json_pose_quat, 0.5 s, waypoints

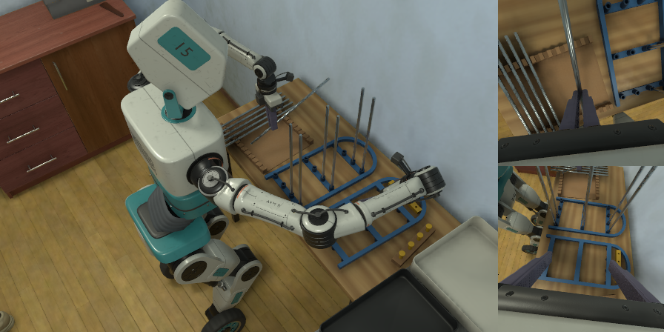R 476 -444 958, 2 54 -84, 100 -4 -1, 128. L 436 76 837, 1 -12 -99, -14 -98 11, 8. Base. Camera -246 -1008 2189, 29 56 -78, 84 -54 -8
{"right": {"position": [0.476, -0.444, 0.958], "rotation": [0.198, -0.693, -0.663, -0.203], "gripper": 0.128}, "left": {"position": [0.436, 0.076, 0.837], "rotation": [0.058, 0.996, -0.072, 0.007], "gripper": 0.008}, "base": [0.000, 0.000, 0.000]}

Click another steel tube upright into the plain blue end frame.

{"left": {"position": [0.531, -0.016, 0.874], "rotation": [0.114, 0.942, -0.170, 0.267], "gripper": 0.000}}
